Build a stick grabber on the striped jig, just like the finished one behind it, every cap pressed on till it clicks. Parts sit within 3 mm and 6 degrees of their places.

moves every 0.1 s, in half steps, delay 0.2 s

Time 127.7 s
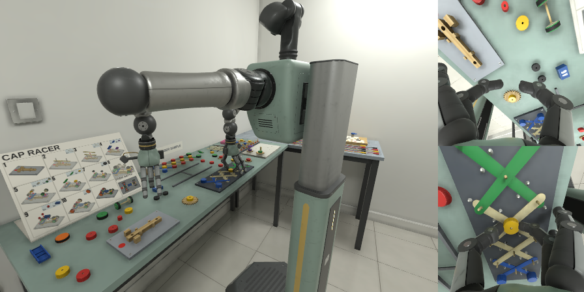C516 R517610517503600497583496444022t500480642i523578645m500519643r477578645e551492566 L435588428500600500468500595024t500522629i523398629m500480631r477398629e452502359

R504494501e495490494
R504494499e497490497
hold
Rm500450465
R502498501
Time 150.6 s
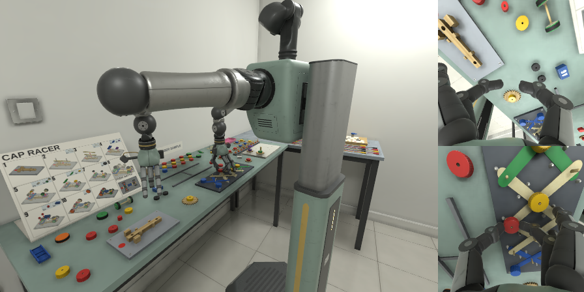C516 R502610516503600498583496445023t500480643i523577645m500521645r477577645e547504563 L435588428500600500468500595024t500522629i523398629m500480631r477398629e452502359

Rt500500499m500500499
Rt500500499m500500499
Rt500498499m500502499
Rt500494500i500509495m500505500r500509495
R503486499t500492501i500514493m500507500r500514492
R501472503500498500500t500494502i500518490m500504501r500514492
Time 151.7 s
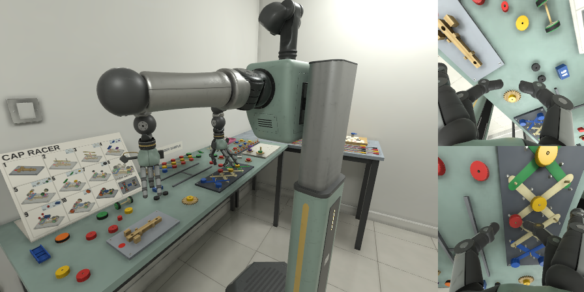C516 R499601524503600498588496453042t500470645i523600631m500529646r477601631e550497566 L435588428500600500468500595024t500522629i523398629m500480631r477398629e452502359

R465498619500466500500
R469500606500466500500r500504497
R476500585501468503500
R484510558501476503500r500502498
R493522536502486501500
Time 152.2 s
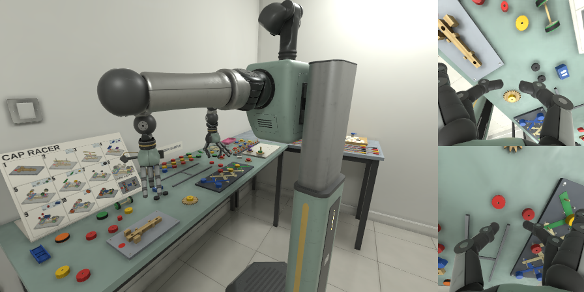C516 R490601553504600498598496483042t500470645i523602629m500529646r477602630e552493567 L435588428500600500468500595024t500522629i523398629m500480631r477398629e452503359

R499522516502492501500
R500514506
R502506501
hold
hold
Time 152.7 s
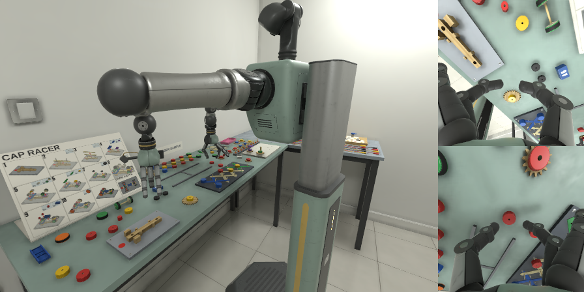C516 R489605558503600499599497490042t500470645i523602629m500529646r477603629e551495566 L435588428500600500468500595024t500522629i523398629m500480631r477398629e452503359

hold
R501508498
R501520498
R500528500
R500530500
R503524499
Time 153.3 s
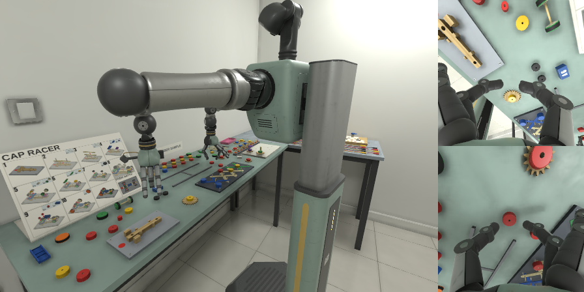C516 R488609558503600499599497490042t500470645i523602629m500529646r477603629e550498566 L435588428500600500468500595024t500522629i523398629m500480631r477398629e452503359

R503512499
hold
hold
Rt500499500
hold
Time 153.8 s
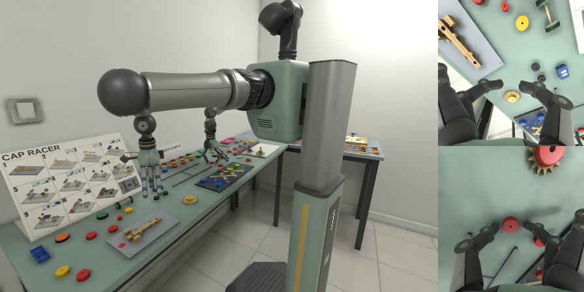C516 R488613558503600499599497490041t500470645i523602629m500529646r477603629e549500565 L435588428500600500468500595024t500522629i523398629m500480631r477398629e452503359

Rt500501500m500499500
Rt500505500m500495500
Rt500508500m500492500
Rt500505500m500497500
Rt500510497i500498502m500485495r500498502
Rt500524491i500494505m500466484r500494505
Rt500535482m500452468
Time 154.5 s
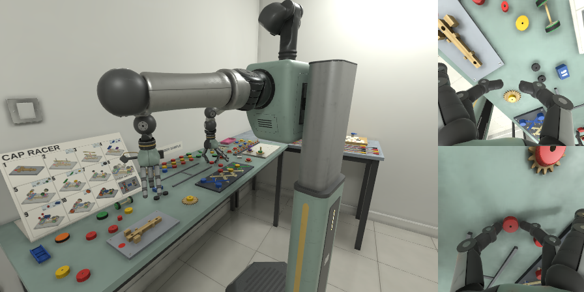C516 R488613558503600499599497490028t500476644i523602629m500521646r477602629e549500565 L435588428500600500468500595024t500522629i523398629m500480631r477398629e452503359

Rt500537479i500494505m500451465r500494505
Rt500537479i500494505r500494505
Ri500493505m500451465r500494505
Ri500493505r500493505
Ri500494504r500496503
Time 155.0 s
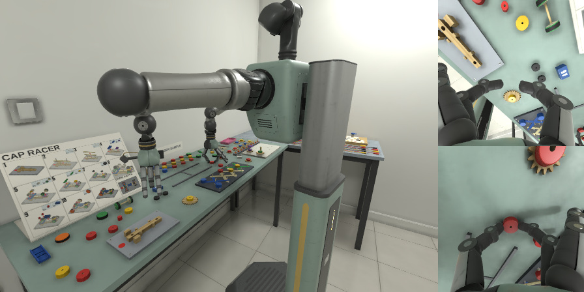C516 R488613558503600499599497490022t500479643i523593637m500519645r477594637e549500565 L435588428500600500468500595024t500522629i523398629m500480631r477398629e452503359

Ri500494504
hold
R503496499
R503486499
R504474499
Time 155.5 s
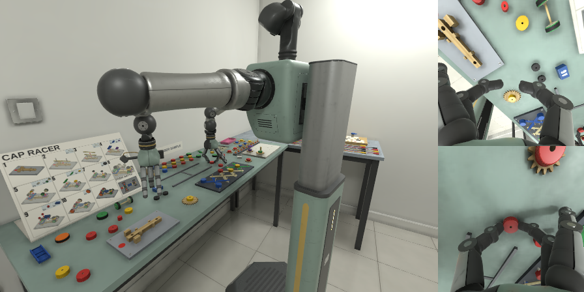C516 R488613557503600499599497490022t500479643i523585642m500519645r477590640e549500565 L435588428500600500468500595024t500522629i523398629m500480631r477398629e452503359

R511458493500504500500
R518450483500510500500
R539458462500522500500e526470517
R558472441498532499500
R571486428498536499500
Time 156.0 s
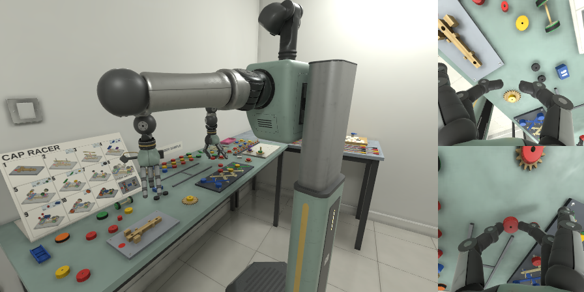C516 R493603553503600499598497481022t500479643i523585643m500519645r477590640e554493568 L435588428500600500468500595024t500522629i523398629m500480631r477398629e452503359

R573496426500536500500
R567498431500534500500
R555500444498532499500
R540506460498524499500
R524512476498516499500
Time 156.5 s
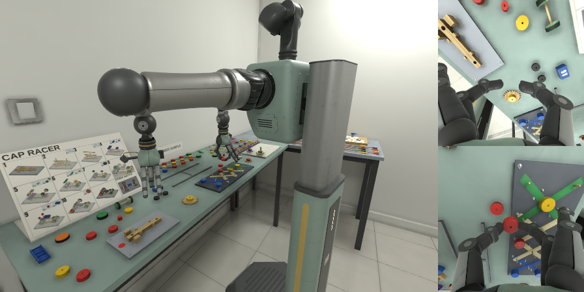C516 R510601535503600498587497451022t500479643i523585643m500519645r477590640e562495574 L435588428500600500468500595024t500522629i523398629m500480631r477398629e452503359

R512512489
R506510495
R504506499
hold
hold
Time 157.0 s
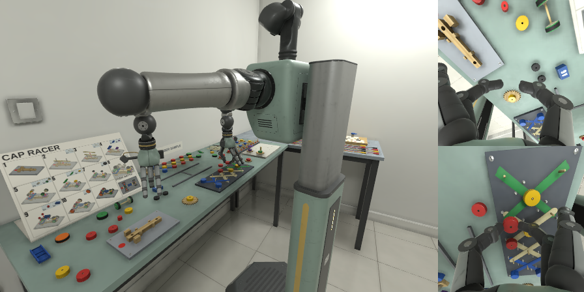C516 R513604531503600497583496445022t500479643i523585643m500519645r477590640e562498574 L435588428500600500468500595024t500522629i523398629m500480631r477398629e452503359

hold
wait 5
R501502503
R500504506
R501508504
R501510503
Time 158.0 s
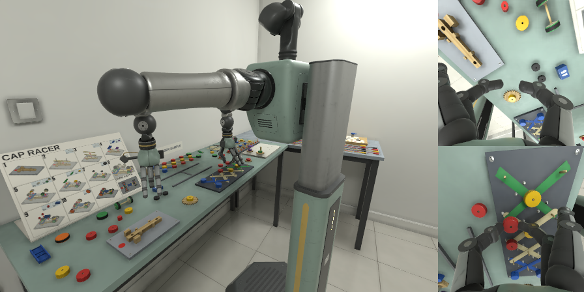C516 R513605532503600497584496445022t500479643i523585643m500519645r477590640e562498574 L435588428500600500468500595024t500522629i523398629m500480631r477398629e452503359

R502512501
R503512499
R503512499
R502512501
R504510501e495500496
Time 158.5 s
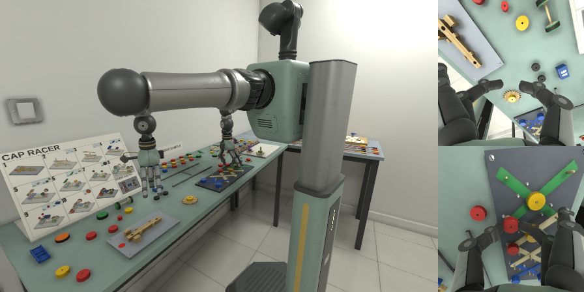C516 R513608532503600497584496445022t500479643i523585643m500519645r477590640e562501574 L435588428500600500468500595024t500522629i523398629m500480631r477398629e452503359

R504508501
R502504501
hold
hold
hold
R504512501
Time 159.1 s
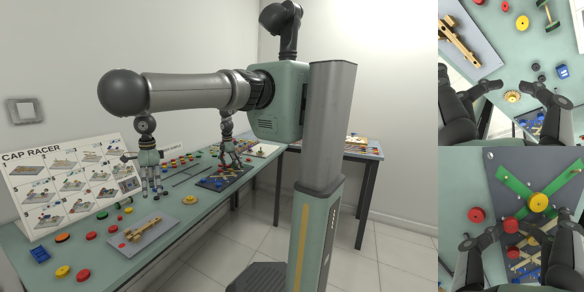C516 R513610532503600497584496445022t500479643i523585643m500519645r477590640e561501573 L435588428500600500468500595024t500522629i523398629m500480631r477398629e452503359

R504522499
R504528499
R504532501
hold
R506530500
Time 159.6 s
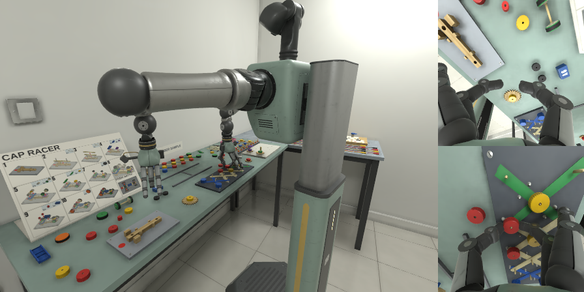C516 R512611532502600497583497445022t500480642i523585643m500520643r477590640e561502573 L435588428500600501468499595024t500522629i523398629m500480631r477398629e452503359

R506528500
R506522500
R506516500
R506508500
R506502500
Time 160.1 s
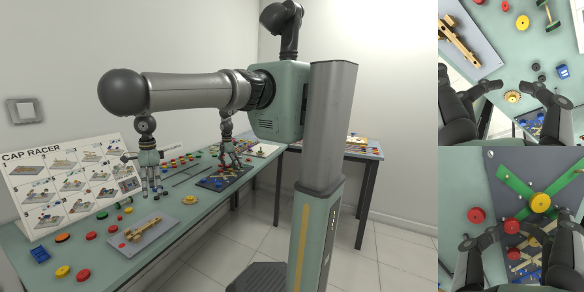C516 R512611532503600497584496445022t500481642i523585643m500520643r477590640e561502573 L435588428500600500468500595024t500522629i523398629m500480631r477398629e452503359

R506496502
R504494501
R504494499
R504494499
Rt500534481i500501499m500449463r500499501
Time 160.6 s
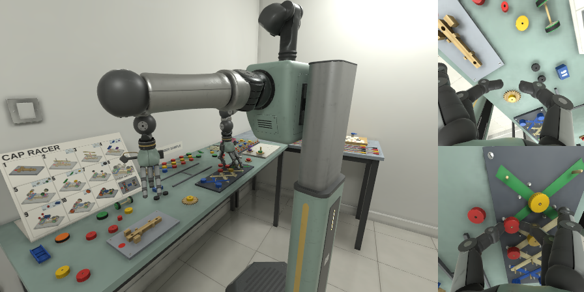C516 R513610532503600497584496445022t500481642i523585643m500520645r477590640e561501574 L435588428500600500468500595024t500522629i523398629m500480631r477398629e452503359

R502498501
Ri500500499
Ri500498501
Ri500496502
Ri500495502
hold
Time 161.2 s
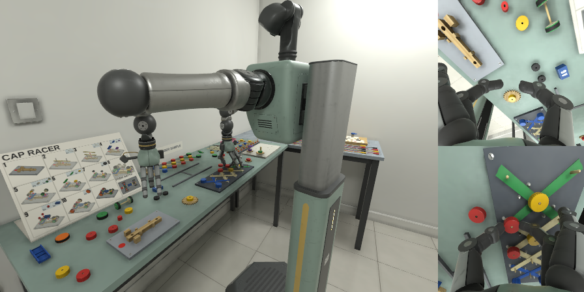C516 R513609532503600497583496445022t500481642i523584642m500520645r477588640e562501574 L435588428500600500468500595024t500522629i523398629m500480631r477398629e452503359

Rt500533482i500497501
hold
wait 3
R504502499t500522491m500465482
Rt500504499m500493499
R502502501t500499500m500500501
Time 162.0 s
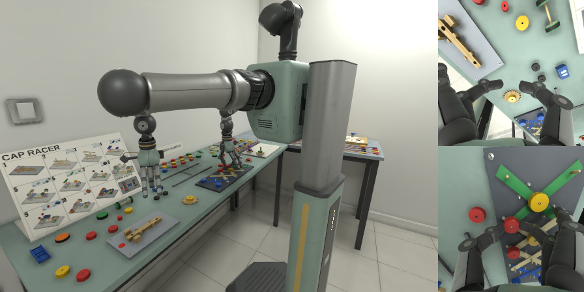C516 R513610532503600497583496445022t500480643i523579644m500520645r477588640e562501574 L435588428500600500468500595024t500522629i523398629m500480631r477398629e452503359

R502502501
Rt500500499m500500499
Rt500500499m500500499
Rt500497500m500503499
R502498501t500497500m500503500
R502488501t500497500m500503500
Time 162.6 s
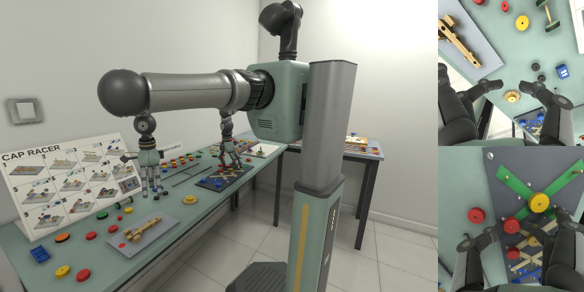C516 R513610532503600497583496445029t500477643i523579644m500523645r477588640e561501574 L435588428500600500468500595024t500522629i523398629m500480631r477398629e452503359

R502474501500502500500t500497501i500509495m500503501r500505496
R500460508500506500500t500496502i500514492r500507495
R497450524500512500500t500496502i500514492m500502501r500508494
R486456552500524500500i500512492r500509493
R475470580500534500500t500498501i500510493m500502501r500507494
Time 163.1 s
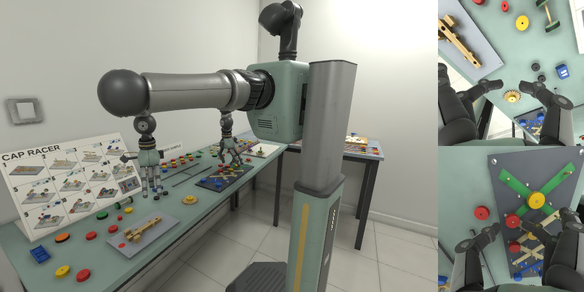C516 R512602535503600497581496441037t500472644i523591638m500527646r477594636e564497575 L435588428500600500468500595024t500522629i523398629m500480631r477398629e452503359

R467484607500540500500t500498500i500508494m500501500r500506495e517490507
R463494618500540500500i500505496m500501500e504494501
R462498624500540500500i500503498r500503497
R463500620500540500500
R465500615502542501500
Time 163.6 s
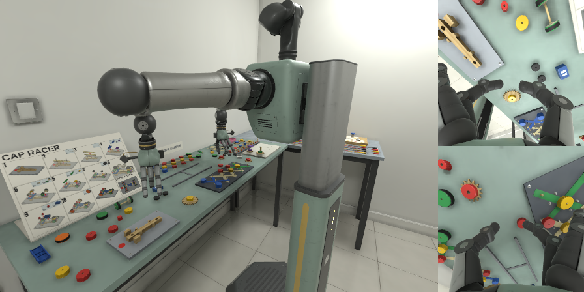C516 R501598566502600496552495415041t500470645i523603629m500529647r477601630e567494576 L435588428500600500468500595024t500522629i523398629m500480631r477398629e452503359

R468500603502540501500r500503497
R475504582502536501500i500502498
R482512566502532501500
R490522545502522501500
R494530525502514501500r500503497
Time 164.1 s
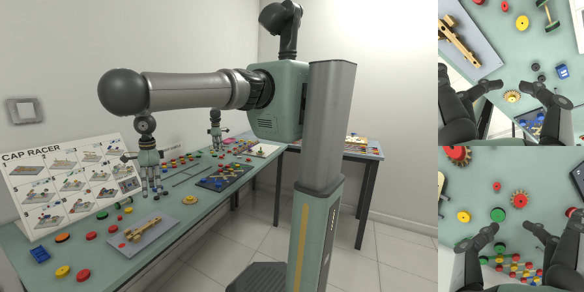C516 R494600589501600496522495403042t500470645i523601631m500529647r477601631e559500572 L435588428500600500468500595024t500522629i523398629m500480631r477398629e452503359

R499522510
R501512503
hold
hold
R503498499499502502500
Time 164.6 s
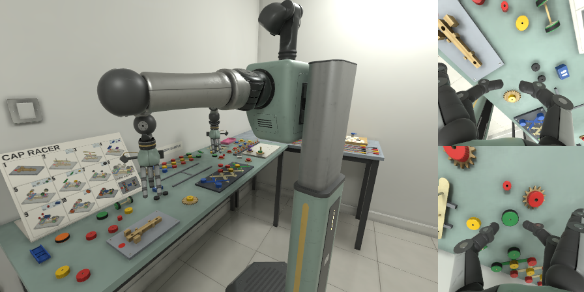C516 R492605592501600496516496401042t500470645i523601631m500529647r477601631e557504571 L435588428500600500468500595024t500522629i523398629m500480631r477398629e452503359

hold
R504500499500500500500
Rt500498500m500502500
R503508499t500496500m500504500
R501518498m500504500
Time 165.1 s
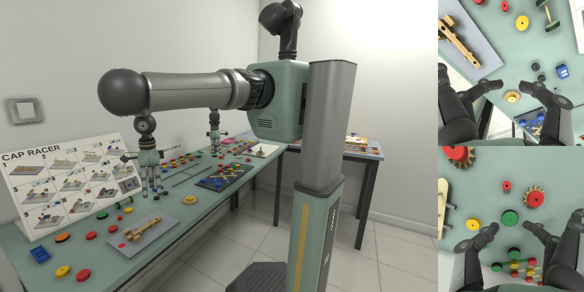C516 R492605592500600496515496401042t500469645i523601631m500529647r477601631e557504571 L435588428500600500468500595024t500522629i523398629m500480631r477398629e452503359

R501528498
R503532499
R503524499
R502512501
R504504499
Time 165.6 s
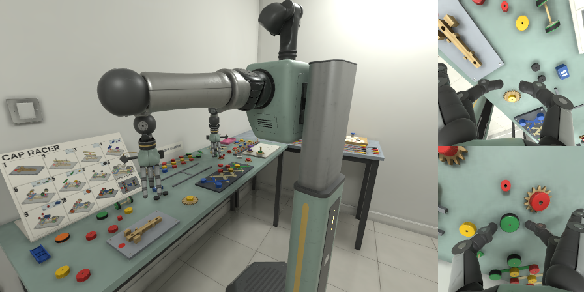C516 R492612592501600496516496401049t500466645i523601631m500533647r477601631e555508569 L435588428500600500468500595024t500522629i523398629m500480631r477398629e452503359

R504500499
hold
hold
R504498499t500501500i500502498m500498500r500502498
R504496499t500505500m500495500
Rt500508500m500492500
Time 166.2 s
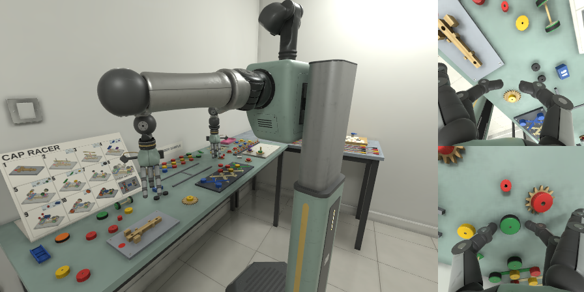C516 R492613592500600496516496401049t500466645i523601631m500532647r477600631e555509569 L435588428500600500468500595024t500522629i523398629m500480631r477398629e452503359

R504496499t500504500i500502498m500495500
Rt500504500m500495500
Rt500504500m500496500
Rt500504500
R502496501t500506499i500502498m500489497r500502498
R503486499t500521492i500499500m500467485r500499500
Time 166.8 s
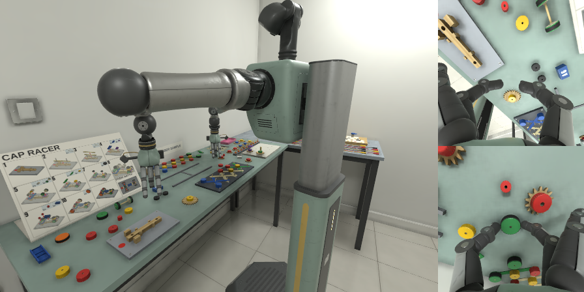C516 R492612592500600496515496401035t500473645i523600631m500525647r477600632e555508570 L435588428500600500468500595024t500522629i523398629m500480631r477398629e452503359

R505472497t500533484i500496503m500452470r500497503
R511456491500492500500i500494505m500454472r500495504
R518444476500484500500t500531485i500495504m500456474r500495504
R536450451500472500500t500530487i500497502m500457476r500495504e543452524
R557466423500460500500t500529487i500497502r500496503
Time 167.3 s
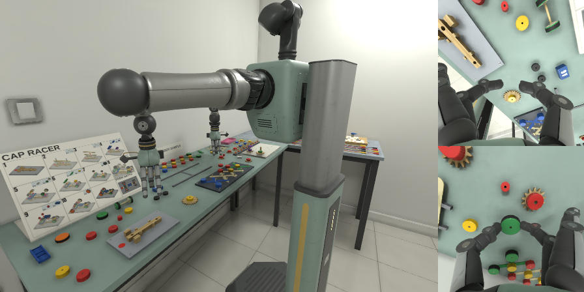C516 R494604590501600496521496402030t500475644i523592638m500523646r477594636e559502572 L435588428500600500468500595024t500522629i523398629m500480631r477398629e452503359

R574482402500452500500t500529488r500497502
R577492392498452499500i500497502
R578498390498452499500
R574500397498450499500t500528488m500458477r500498501e532490510
R562500415498454499500e521488507
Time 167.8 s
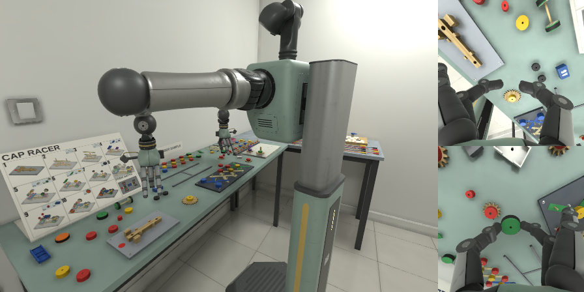C516 R512599564502600497559497420030t500475644i523588640m500523646r477589640e576495580 L435588428500600500468500595024t500522629i523398629m500480631r477398629e452503359

R550502432500460500500r500497501
R533514456500470500500r500497502
R521524473498480499500r500496502
R510520486498490499500r500495502
R506514494r500498501
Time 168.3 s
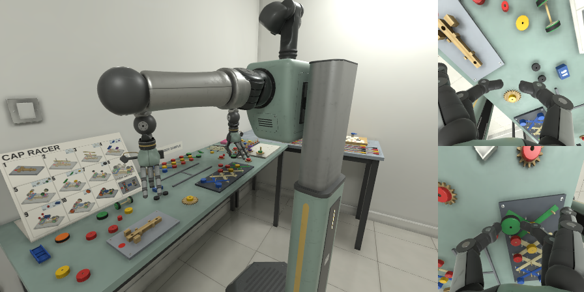C516 R524602548503600498582497443030t500475644i523587641m500523646r477585642e579495581 L435588428500600500468500595024t500522629i523398629m500480631r477398629e452502359

Rr500497501
Rr500496502
hold
hold
hold
